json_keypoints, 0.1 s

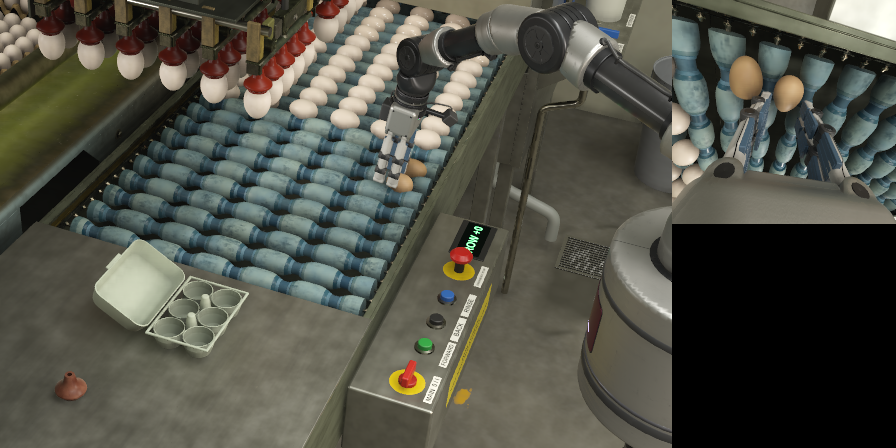R 613 -323 8, 12 0 -99, 0 100 0, 44. Camera 161 1491 1177, 24 -78 -58, -94 -34 8
{"arm": {"points": [598.4, -322.5, 127.0, 613.4, -354.4, 7.9, 613.2, -290.7, 7.9]}}

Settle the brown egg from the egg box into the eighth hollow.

{"arm": {"points": [598.4, -322.6, 127.0, 613.3, -355.9, 7.9, 613.2, -289.4, 7.9]}}
